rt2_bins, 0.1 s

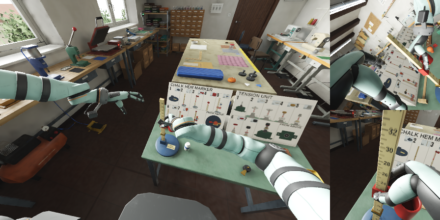R 461 79 210, 9 58 -81, 99 -14 1, 14, tips 14 26 105, 17 53 105, 4 52 106. L 450 213 327, 24 -38 -89, -47 76 -45, 81, tips 13 10 103, 18 -89 104, 3 -89 105. Base. Camera 100 14 666, 71 11 -70, 14 -99 -1

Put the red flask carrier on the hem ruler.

0 128 128 119 128 128 128 253 128 128 128 128 128 128 128 128 128 128 128 128 128 128 128 0 128 128 128 128 128 128 128 128 128 128 128 128
